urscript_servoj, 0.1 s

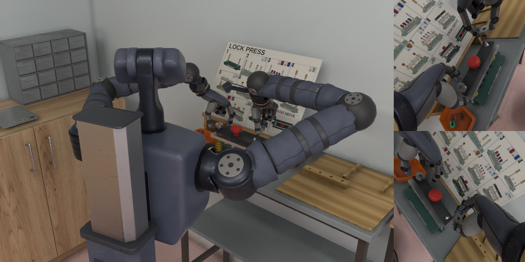R joints 126 48 -105 124 -98 74 -110, 478 -143 964, 0 -1 -100, 99 13 0, 19, tips 14 29 123, 24 63 125, 5 64 125, -10 43 56, -22 42 51. L joints 97 34 -80 103 86 -67 21, 529 26 932, 0 0 -100, -64 77 0, 49, tips 15 -15 125, 24 -79 125, 6 -79 125, -10 -40 66, -21 -39 60. Torso joints 526. Base. Camera -777 -562 1561, 81 42 -42, 46 -89 -1
servoj([2.2054, 0.8418, -1.8297, 2.1559, -1.7039, 1.2865, -1.9198]) # right
rq_move(204) # right
set_thumb([0.014, 0.029, 0.123]) # right
set_index([0.024, 0.063, 0.125]) # right
set_middle([0.005, 0.064, 0.125]) # right
set_ring([-0.010, 0.043, 0.056]) # right
set_little([-0.022, 0.042, 0.051]) # right
servoj([1.6843, 0.5971, -1.4043, 1.7949, 1.4960, -1.1645, 0.3679]) # left
rq_move(124) # left
set_thumb([0.015, -0.015, 0.125]) # left
set_index([0.024, -0.079, 0.125]) # left
set_middle([0.006, -0.079, 0.125]) # left
set_ring([-0.010, -0.040, 0.066]) # left
set_little([-0.021, -0.039, 0.060]) # left
set_torso([0.526])
set_base([0.000, 0.000, 0.0000])

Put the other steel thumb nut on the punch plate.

servoj([2.1723, 0.8195, -1.8263, 2.1491, -1.7254, 1.2461, -1.9320]) # right
rq_move(243) # right
set_thumb([0.016, 0.052, 0.116]) # right
set_index([0.022, 0.051, 0.121]) # right
set_middle([0.005, 0.052, 0.120]) # right
set_ring([-0.010, 0.043, 0.055]) # right
set_little([-0.021, 0.041, 0.052]) # right
servoj([1.6846, 0.5965, -1.4042, 1.7956, 1.4958, -1.1647, 0.3692]) # left
set_thumb([0.015, -0.015, 0.124]) # left
set_middle([0.006, -0.078, 0.125]) # left
set_little([-0.021, -0.039, 0.059]) # left
set_base([0.000, 0.000, -0.0004])
